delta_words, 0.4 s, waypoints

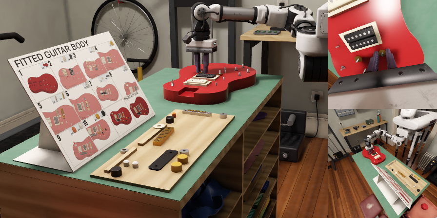R 130 396 1601, 0 100 0, -86 0 51, 21. Base. Camera 1335, -2 32 95, 100 5 0

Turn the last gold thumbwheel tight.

R left 1 cw 50 close 8 B500500500
